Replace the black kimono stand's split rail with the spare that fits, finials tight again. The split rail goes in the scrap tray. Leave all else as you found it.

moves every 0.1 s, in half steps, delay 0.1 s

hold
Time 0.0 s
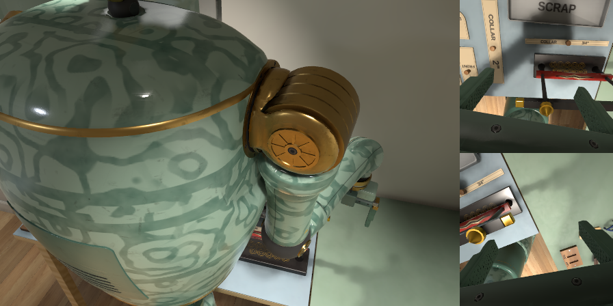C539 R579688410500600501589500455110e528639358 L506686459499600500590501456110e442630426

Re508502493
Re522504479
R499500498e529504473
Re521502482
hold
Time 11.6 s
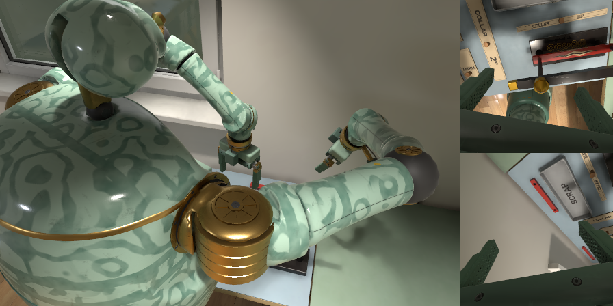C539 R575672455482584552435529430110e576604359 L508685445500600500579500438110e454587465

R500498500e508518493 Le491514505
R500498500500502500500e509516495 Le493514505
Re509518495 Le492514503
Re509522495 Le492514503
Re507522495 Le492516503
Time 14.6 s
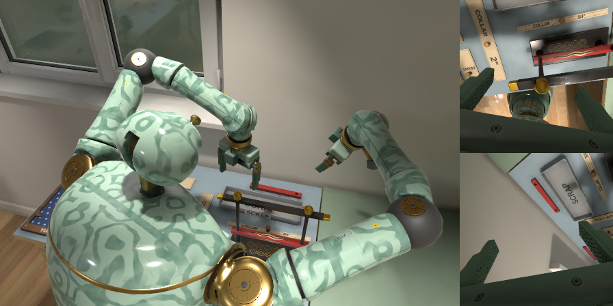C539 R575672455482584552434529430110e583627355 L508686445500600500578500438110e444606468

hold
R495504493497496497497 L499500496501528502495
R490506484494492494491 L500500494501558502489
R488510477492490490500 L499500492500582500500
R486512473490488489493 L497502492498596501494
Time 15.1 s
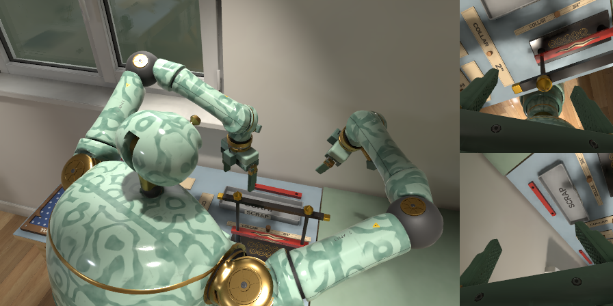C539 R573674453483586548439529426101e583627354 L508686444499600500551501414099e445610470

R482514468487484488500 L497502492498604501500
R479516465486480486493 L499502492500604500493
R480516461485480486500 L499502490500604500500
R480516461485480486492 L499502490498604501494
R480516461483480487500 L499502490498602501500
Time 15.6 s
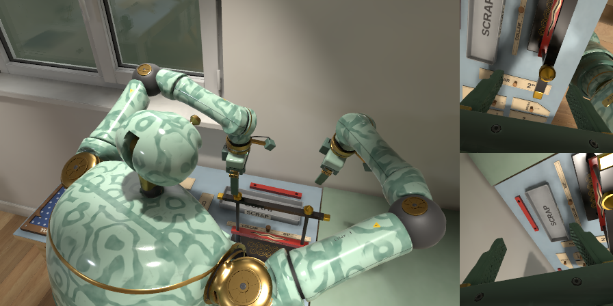C539 R568678443488593535456526414079e583624353 L507686442500600500459500409080e445622477

R478518461483478487493 L499502492500602500493
R478516461483478487500 L499500490500604500500
R480516461483478489492 L499500490500604500494
R480516461481478490500 L499502490500602500500
R478516461481478490494 L499502490501602502493
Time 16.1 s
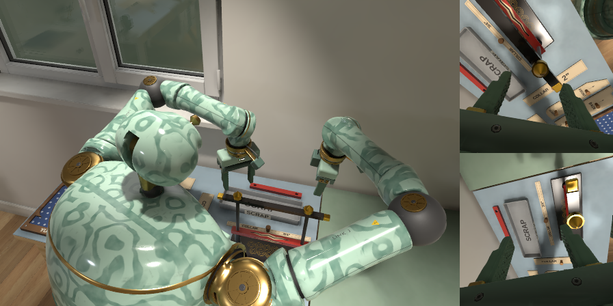C539 R563683432494599516479514403058e582622353 L507687439500600500401500489060e447633479

R478514463482480491500 L499502492501604502500
R480514462485480493495 L499502490500604500494e512554504
R482514468485482495500 L499502490498604501500
R484510474488486496497 L499502490498600501496
R488506479490488497500 L500500494500586500500
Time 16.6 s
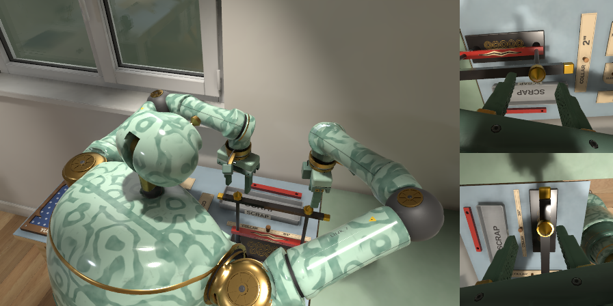C539 R558687424499600504494504400050e581621354 L507687437500600500426500568050e451645480

R490506482492490496500 L500500494500566500500
L499500496500536500500
L499500498500512500500
hold
hold
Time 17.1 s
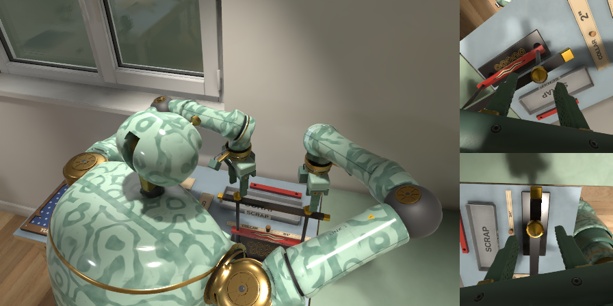C539 R557687422500600500499500400050e580620355 L507687436500600500451500587050e452648479

hold
R499500498498500501500
R498510501 L499512503
R495530504 L498532507
R495546504500500500494 L496546508500500500494
R496548501 L498550505e494550500
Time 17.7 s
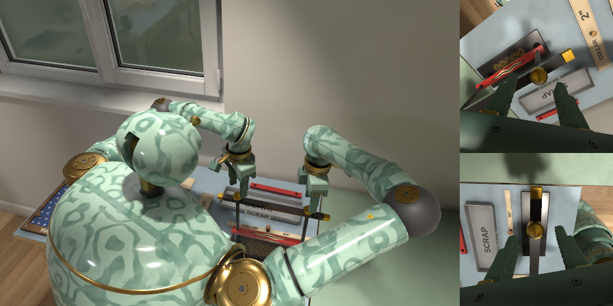C539 R557693423500600499499499400046e581623357 L507693438500600500451500587044e451653480

R497536499 L498538501
L499518498
R499502498
hold
R500498500500500500491 L498498501500500500491
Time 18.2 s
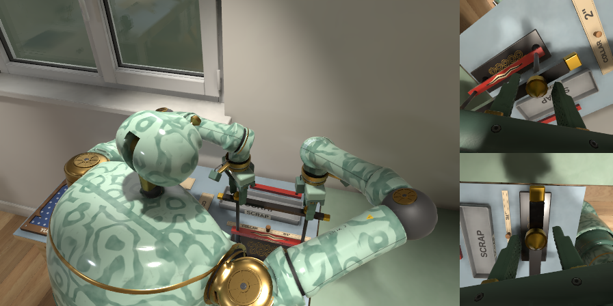C539 R556698423500600499499499400044e582625358 L507698438500600500451500587044e451659480

hold
hold
hold
R499500498500500500465 L500500500500500500465
hold
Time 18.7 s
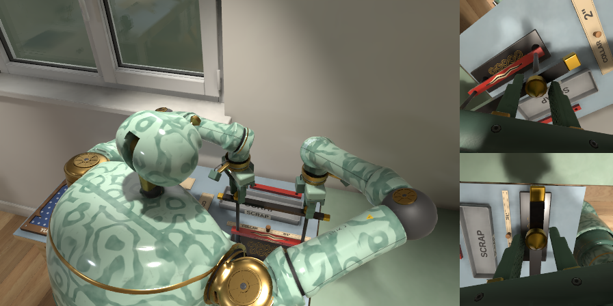C539 R556698423500600499499499400026e582625358 L506698438499600500451500587026e450658480

L500500500
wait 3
R500500500500458500500 L500500500502456499500
R499500498501414502500 L500500500502412499500
R497500499501394502500 L500500500502394499500e494460506
R498500501499392503500 L500500500500394500500
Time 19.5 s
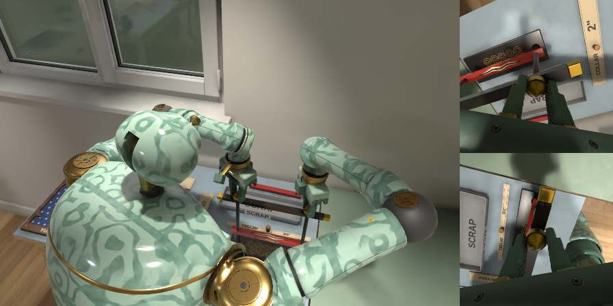C539 R556698423500600500537500407026e583630357 L506698438500600500420500561026e450652480

R498500501499394503500 L500500500500394500500
R497500499499394503500 L498500501502392499500
R497500499501394502500 L498500501502392499500e496460499
R497500499499392503500 L498500501502394499500
R497500499499392503500 L498500501502394499500
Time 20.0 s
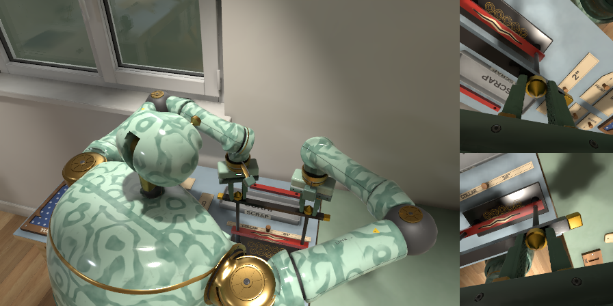C539 R557698423500600500598500479026e585638357 L507698438500600500405500468026e449641480

R498500501499394503500 L498500501500394500500
R496500501499394503500 L498500501502394499500
R496500501499394503500 L498502501502394499500e499462492
R496500499499394503500 L498502501502394499500
R496500499499392504500 L498502501502392499500
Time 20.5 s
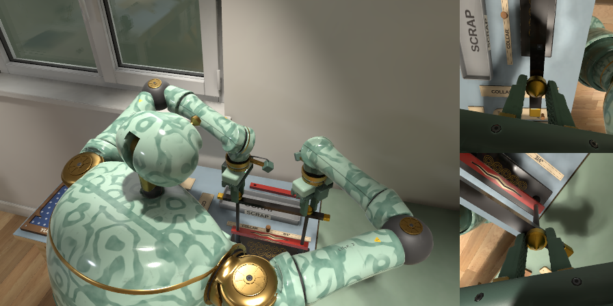C539 R557697423501600500565500576026e586646357 L507698438500600500483500401026e449630478

R496500499499392504500 L498502501502394499500
R496500499499394503500 L498502501502394499500
R496502499499394503500 L498502501502394499500
R496502499499392503500 L497502499502394499500
R496502499499394503500 L498502501502394499500
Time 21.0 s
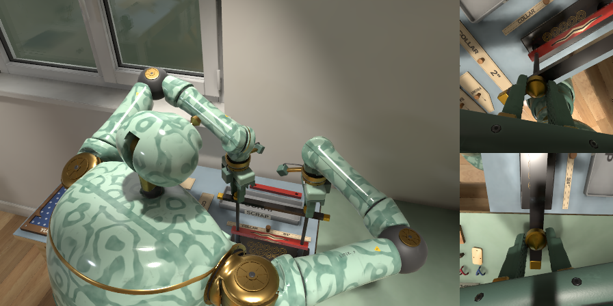C539 R557697423500600500482500598026e586654358 L507698438500600500565500424026e449618473

R496502499499394503500 L498502501502394499500
R496502499499392503500e494540506 L498502501503392501500
R496502499499400503512 L498502501503400501512e507464472
R496502499499436503500 L498502501502436499500
hold
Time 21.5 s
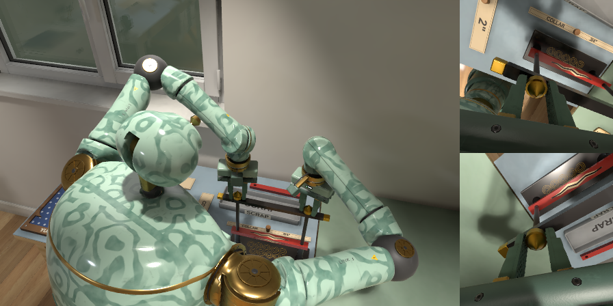C539 R557698423500600500410500543038e585662359 L507698438500600500600500509038e450609467

hold
R497498499500508500500 L497498499501508502500
R500498500500544500500 L499500498501544502500
R500498500499582498500 L499500498500584500500
R500500500499602498500 L499500498498604501500
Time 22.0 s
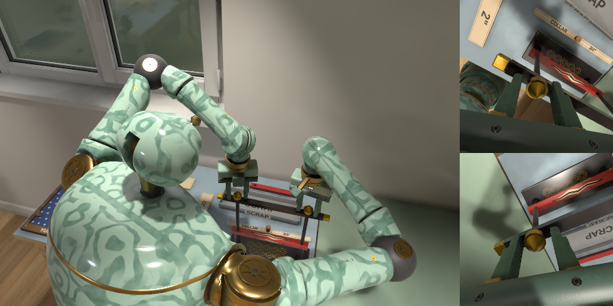C539 R556698423500600500420500560038e585658359 L507698438500600501599500489038e450612469

R499500498499606498500 L498498501498606501500
R499498498500608500500e502472495 L500498500500606500500
R500498500502606499500 L499500498500606500500
R500498500501606497500 L499500498501606502500
R499498498499606498500 L499500498501606502500
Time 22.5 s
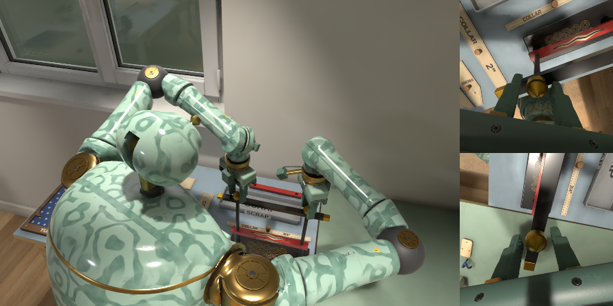C539 R556698423500600500504500600038e586650357 L506698438500600500547500412038e449623476

R499498498500608500500 L500500500498606501500
R500500500500606500500 L500500500498606501500
R500498500500606500500 L500498500500606500500
R500498500499606498500 L499498498500606500500
R499498498499606498500 L499500498500606500500
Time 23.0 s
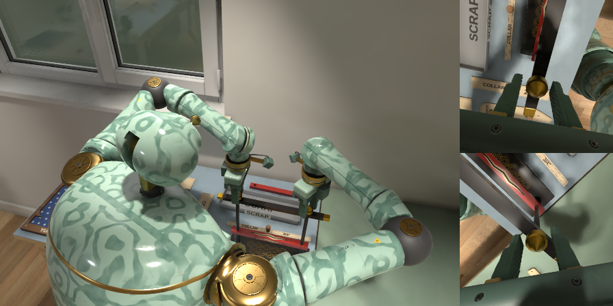C539 R557698423500600500590500544038e585641357 L507698438500600500445500416038e448635479

R499498498502606499500 L499500498500606500500e503548508
R499498498502606499500 L499500498500606500500
R499500498500608500500 L499500498500608500500
R498500501499606498500 L500498500500606500500
R498498501499606498500 L500498500500606500500
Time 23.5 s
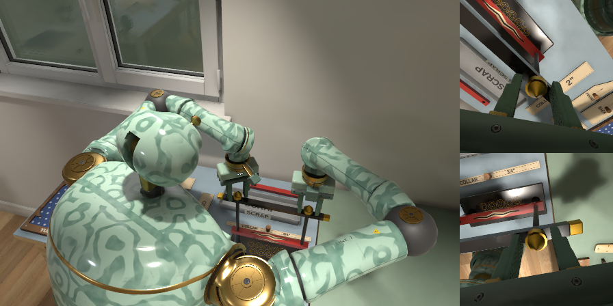C539 R557698423500600500591500458038e584633357 L507698438500600500401500490038e449646481

R500498500500606500500 L500500500500606500500e506546498
R499498498502606499500 L499500498500606500500
R499498498501606497500e492474501 L499500498502606499500
R499498498499600498500 L499498498502600499500
R500500500500564500500 L499500498500562500500
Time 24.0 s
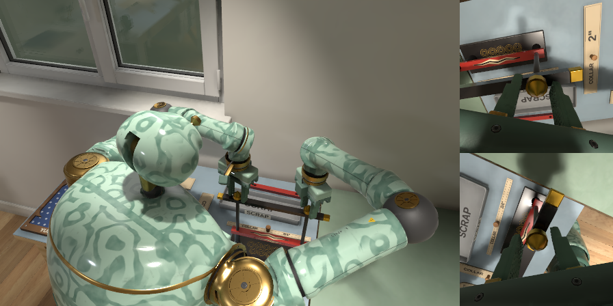C539 R556698423500600500517500401038e582625358 L507698438500600500435500576038e450657480

L500500500500524500500
hold
R499498498500500500462 L500498500500498500462
L499498498500498500500
hold
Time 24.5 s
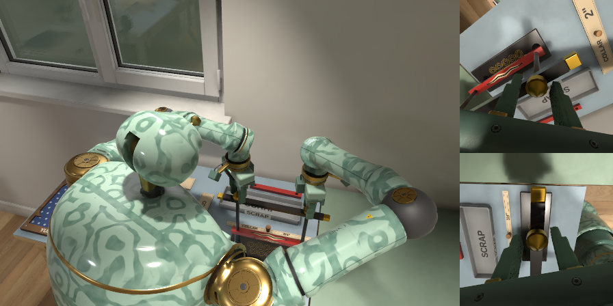C539 R556698423500600500498500400026e581625358 L507698438500600500451500587038e450658480

hold
L498500501
hold
hold
hold
R498498501500456500500 L498500501500456500500e498488501
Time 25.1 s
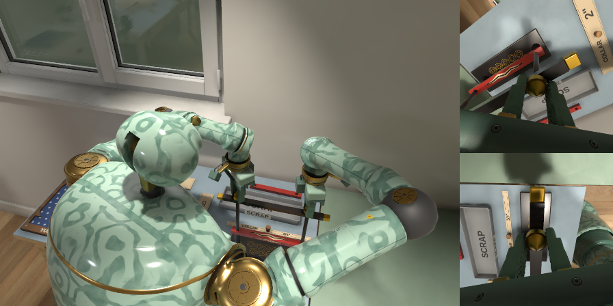C539 R557698423500600500498500400026e581625358 L507698438500600500451500587026e450658480

R498498501501412502500 L498500501500414500500
R497500499499394503500 L498500501500394500500
R497500499499394503500 L500500500500392500500e497458503
R497500499499394503500 L498500501500392500500
R497500499499392503500 L500500500502394499500
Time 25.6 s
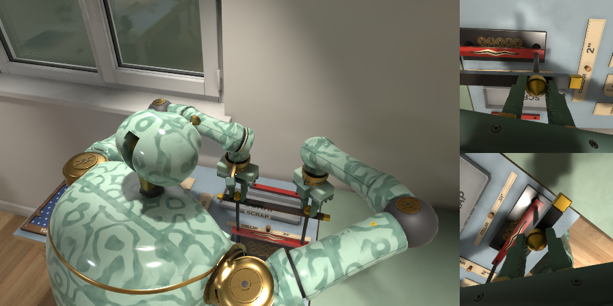C539 R557698423500600500577500436026e584632357 L506698438500600500401500516026e449648481

R497500499499392503500 L500500500502394499500
R497500499501394502500 L500500500502394499500e501460496
R497500499501394502500 L500500500500394500500
R497500499499392503500 L500500500500394500500
R497500499499394503500 L500500500502392499500
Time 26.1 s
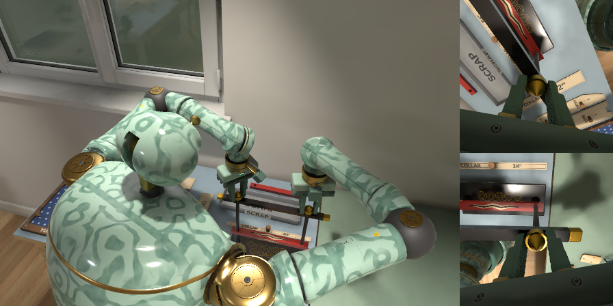C539 R557697423500600500598500518026e585640357 L506698438500600500425500434026e449637480

R497500499499394503500 L500500500502392499500
R497500499499394503500 L500500500502394499500e500462489
R497500499499394503500 L501502502502394499500
R497500499499392503500 L501502502502394499500
R497500499499392503500e500538506 L501502502502394499500
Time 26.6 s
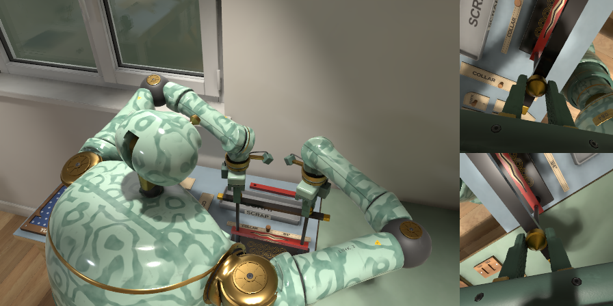C539 R557697423501600500540499592026e586648357 L506698438500600499512499401026e449626477

R496500499499394503500 L499502503502394499500
R496500501499394503500 L499502503502392499500
R496500501499392503500 L499502503503392501500
R496500499499392503500 L498502501503394501500
R497500499499392503500 L498502501503394501500
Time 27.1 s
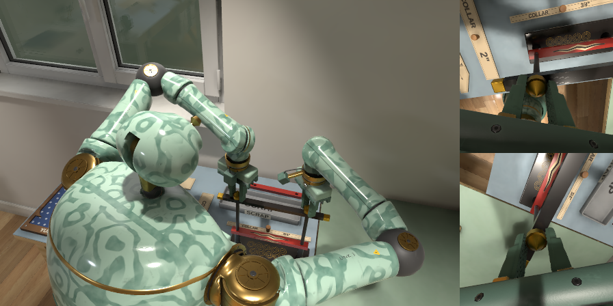C539 R557697423500600500439500579026e585657358 L507698438500600499593500464026e449614471

R496500499499400503512 L499502503503400501511
R496500501498436501500 L499502503502436499500
L498500501502476499500
hold
R499500498501508502500e499506498 L499498498500508500500
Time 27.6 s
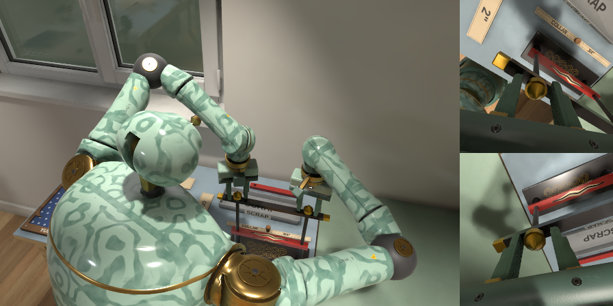C539 R556697423500600499409500541038e585660359 L506698438500600500599500511037e450608466

R499500498500544500500e501496497 L499498498500544500500
R500500500499582498500 L499500498501584502500
R500498500499602498500 L499500498499604503500
R500498500502608499500 L500500500498606501500
R499498498502608499500 L500500500498606501500
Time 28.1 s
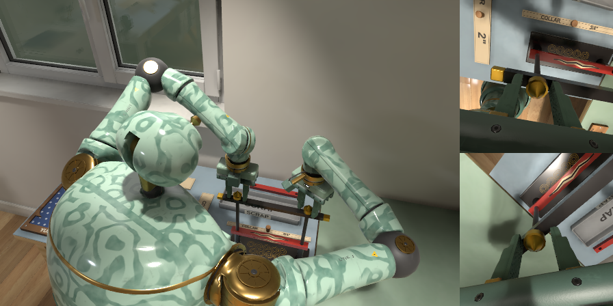C539 R556697423500600499448500585038e586655358 L507698438500600500588501453037e449616472

R499498498499606498500 L499498498500606500500
R500498500499606498500 L499498498500608500500
R500498500499606498500e500474500 L500500500500606500500
R499500498500606500500 L500500500500606500500
R499500498500606500500 L499500498500606500500
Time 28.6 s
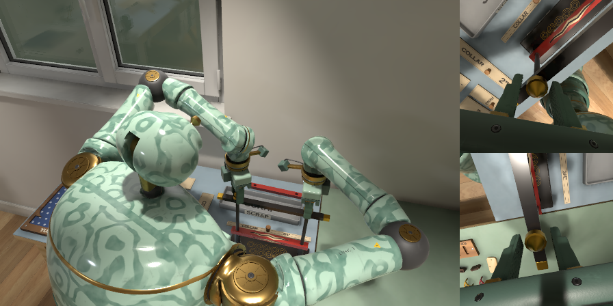C539 R556698423500600500550501586038e586647357 L507698438500600500500500400037e448628477

R499498498499606498500 L499500498501606502500
R500498500499606498500 L499500498501606502500
R500498500501606497500 L499498498500606500500e500548511
R500498500502608499500 L500498500500606500500
R499498498500606500500 L500500500500606500500
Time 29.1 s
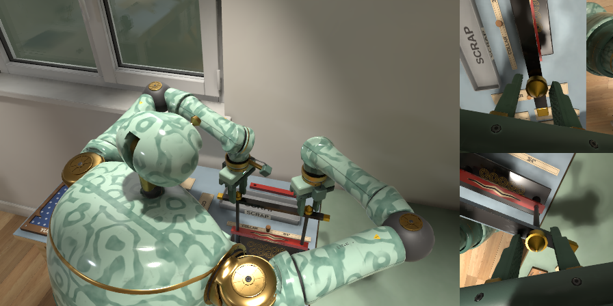C539 R556697423500600500600500506038e585638357 L507698438500600500417500444037e449640480

R499500498500606500500 L499500498501608502500
R499498498499606498500 L499500498501606502500
R500498500499606498500 L499500498500606500500e504546501
R498498501502606499500 L500500500500606500500
R498498501502606499500 L500498500500606500500
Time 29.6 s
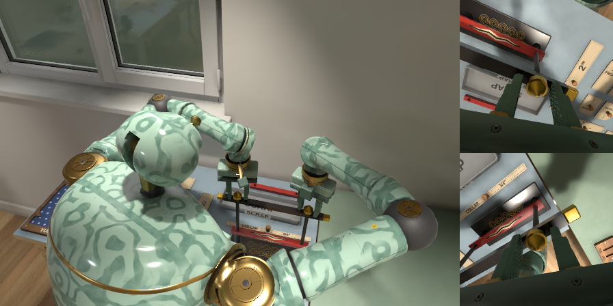C539 R556698423500600499569500427038e583630357 L506698438500600500404500528037e450651481

R499498498499606498500 L499498498500606500500
R499498498499600498500 L499500498500600500500e504544494
R500498500502564499500 L500500500500564500500
hold
R499500498500504500500
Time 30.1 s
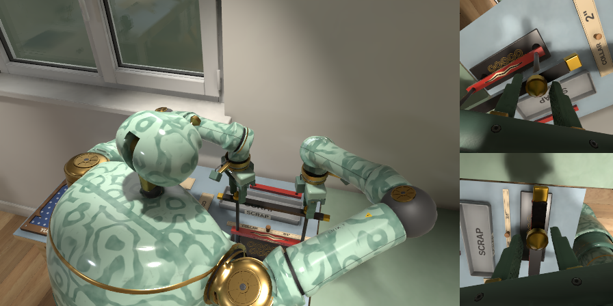C539 R556697423500600500498500400038e581624358 L507698438500600500451500587037e450659480

R499500498500500500462 L499498498500498500463
hold
hold
hold
L498500501500500500500
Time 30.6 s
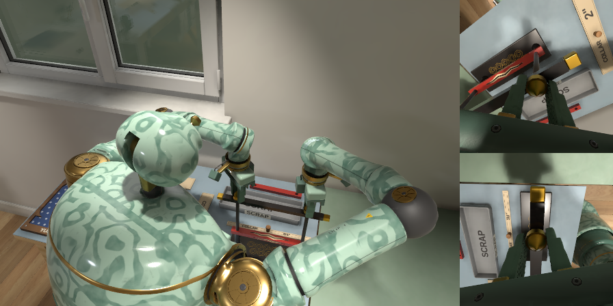C539 R556698423500600500498500400026e581624357 L507698438500600500451500587027e451658480

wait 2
R498498501500456500500 L498500501500456500500
R498498501498412501500 L498500501500414500500
R498498501499394503500 L500500500500394500500e495460504
R497498499499394503500 L499500498502394499500
R497498499501394502500 L497500499502394499500
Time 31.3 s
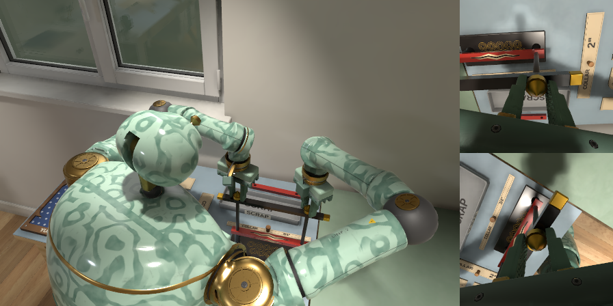C539 R557697423500600500570500429026e583630357 L507698438500600500403500526027e449650481

R497498499501392502500 L499500498500394500500e498460501
R497500499499394503500 L500500500500394500500
R497500499499394503500 L500500500500394500500
R497500499501394502500 L500500500500394500500
R497500499501392502500 L500500500502392499500e498460494
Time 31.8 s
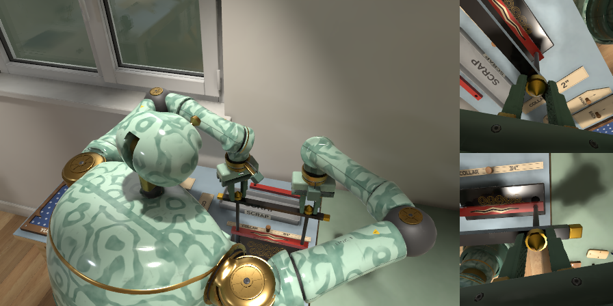C539 R557697423500600500600500508026e585638357 L506698438500600500418500442027e449639480

R497500499499392503500 L500500500502392499500
R497500499499392503500 L500500500502394499500
R497500499499394503500e501536504 L500500500502394499500
R497500499499394503500 L501500502502394499500
R496500499499394503500 L501500502502394499500
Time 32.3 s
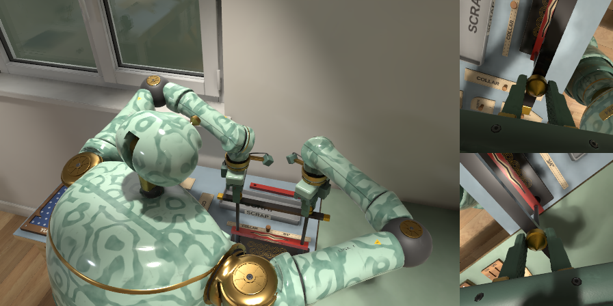C539 R557697423500600500540500592026e586647357 L506698438500600499512499401027e449627477

R496500499499394503500 L501500502502394499500
R496500499499392503500 L501502502502392499500
R496500499499392503500 L501502502504394499500e503460480
R496500499499392503500 L499502503504394501500
R496500499499394503500 L499502503503394501500
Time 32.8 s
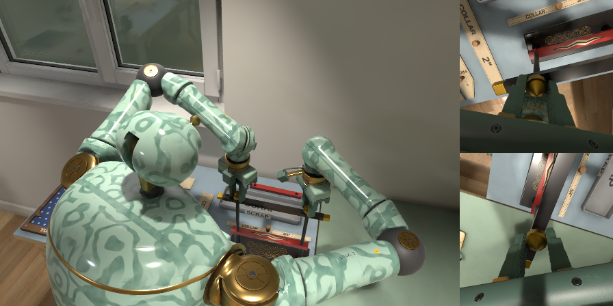C539 R557697423500600500455500589026e586655358 L507698438500600500584500446027e449616472

R496500501499394503500e494538508 L499502503502394499500
R496500501499400503511 L499502503502400499511
R498500501501436502500 L498502501502436499500
R498500501500476500500 L498500501500476500500
R497500499
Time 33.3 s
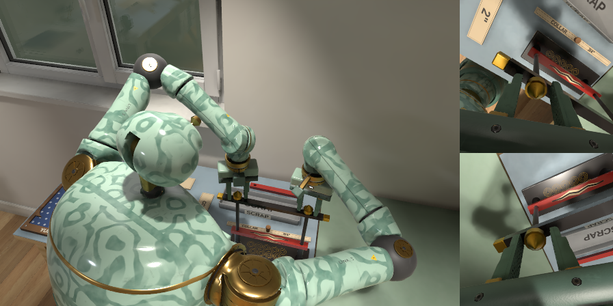C539 R557697423500600500409500541037e585661359 L507698438500600500599500511038e450608466

R497500499500508500500 L499498498500508500500
R499500498500544500500 L499500498500546500500
R499498498500582500500 L499500498500584500500
R500498500499602498500 L500500500500602500500
R500498500499606498500e503472497 L500498500501606502500
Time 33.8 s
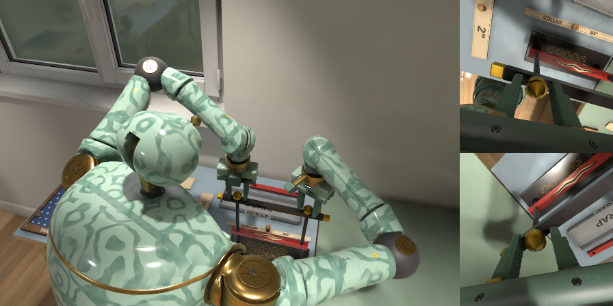C539 R556697423500600500440500580037e585656358 L507698438500600500592500462038e449614471

R500498500499608498500 L499498498501608502500
R499500498502608499500 L499500498498606501500
R499498498501606497500 L500500500498606501500
R499498498499606498500 L500500500500606500500
R500498500500606500500 L499500498500606500500
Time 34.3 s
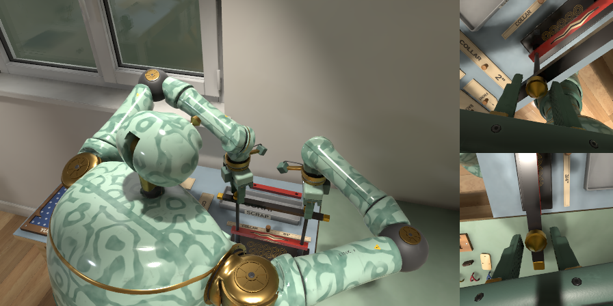C539 R556697423500600500542500591037e586648357 L507698438500600500510500401038e449626477

R500500500500606500500 L499500498500606500500
R500498500500606500500 L500498500500606500500
R499498498499606498500 L500498500501606502500
R499498498499608498500 L499500498501608502500
R499498498501608497500 L499500498500608500500e503550508
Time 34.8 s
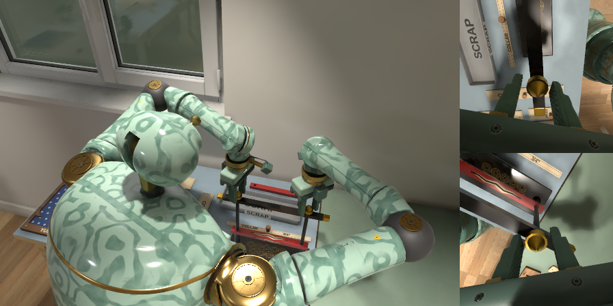C539 R556697423500600499597500526037e585639357 L507698438500600500430500429038e449636480

R500498500502606499500e496476499 L499500498500606500500
R500498500500606500500 L497500499500606500500
R500500500500606500500 L499500498500606500500
R499500498499606498500 L500500500500606500500
R499498498499606498500 L500498500500606500500e506544498
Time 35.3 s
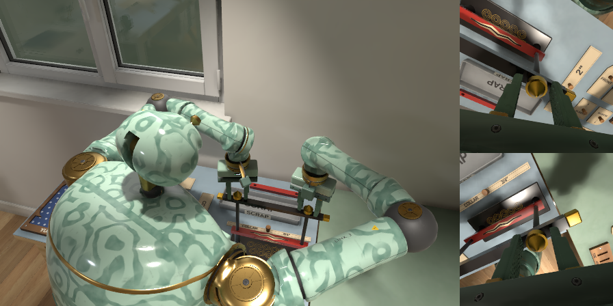C539 R556697423500600499575500434037e584632357 L507698438500600500402500519038e449648481

R500498500502606499500 L499498498500606500500
R500498500502606499500 L499500498500606500500
R499498498499598498500 L500500500500598500500
R499498498499562498500 L500500500500562500500e503528497
R498498501500524500500 L499498498500524500500
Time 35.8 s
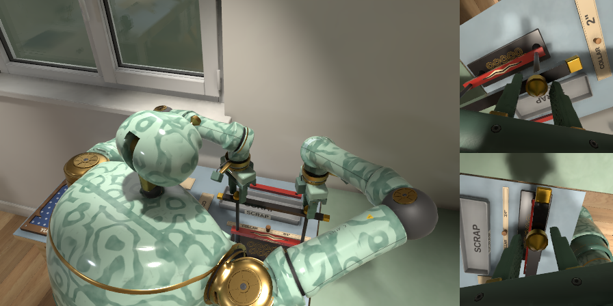C539 R556697423500600499500499400037e581624358 L506698438500600500449500586038e450658480

hold
R500498500500500500463 L500498500502500499462
hold
L498500501500498500500
hold
